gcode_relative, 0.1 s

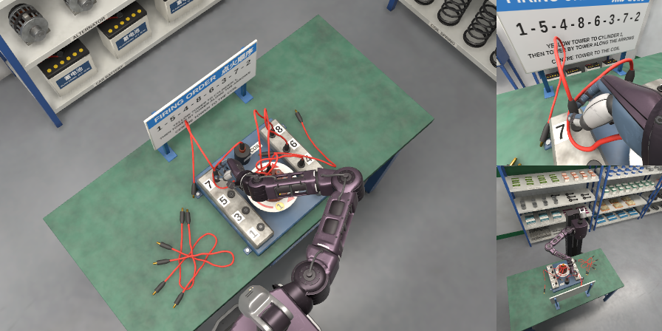R 538 -226 123, 45 53 -72, 77 -64 0, 4, tips 14 28 104, 13 51 106, 5 38 53, -9 36 47, -18 35 43. Base. Camera 9 123 1744, 28 -25 -93, -66 -76 1

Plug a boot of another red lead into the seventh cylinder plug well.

G91 G1 X0.0 Y0.0 Z0.0 A0.0 B0.0 C0.0 S0.0
